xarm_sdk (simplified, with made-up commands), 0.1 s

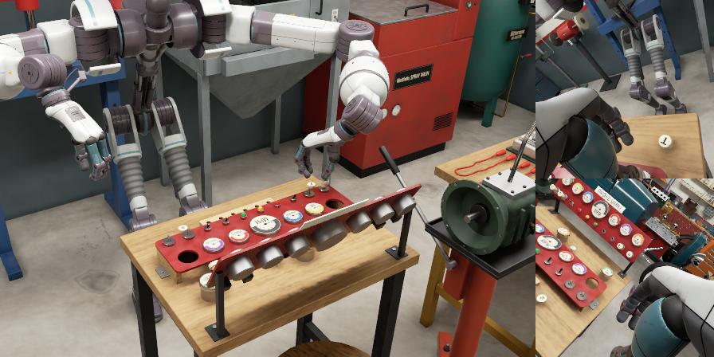R 614 -354 1072, 0 0 -100, 94 34 0, 35, tips 21 30 153, 33 86 155, 9 86 154. L 658 279 925, -2 -1 -100, 77 63 -2, 29, tips 23 -33 153, 34 -83 155, 9 -83 155. Base. Camera 1916 -585 1806, -75 42 -51, 47 88 3
right.set_servo_cartesian([613.7, -354.4, 1072.4, 179.8, -0.1, 109.7])
right.set_gripper_position(249)
right.move_thumb(21.2, 30.5, 153.3)
right.move_index(33.5, 85.7, 155.0)
right.move_middle(8.8, 85.7, 154.2)
left.set_servo_cartesian([658.4, 279.0, 925.0, -178.8, 0.1, 129.3])
left.set_gripper_position(211)
left.move_thumb(22.7, -33.2, 153.1)
left.move_index(33.5, -83.2, 154.7)
left.move_middle(9.1, -83.0, 154.8)
base.move(0.0, 0.0, 0.0)

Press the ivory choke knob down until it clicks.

right.set_servo_cartesian([615.2, -354.1, 1071.7, 179.9, -0.1, 109.7])
right.set_gripper_position(250)
right.move_thumb(21.2, 30.6, 153.7)
right.move_index(33.7, 85.4, 155.2)
right.move_middle(8.8, 86.3, 154.7)
left.set_servo_cartesian([658.5, 279.0, 907.1, -178.1, 0.0, 129.2])
left.set_gripper_position(214)
left.move_thumb(21.4, -32.7, 153.4)
left.move_index(33.5, -83.1, 154.7)
left.move_middle(9.1, -82.9, 154.8)
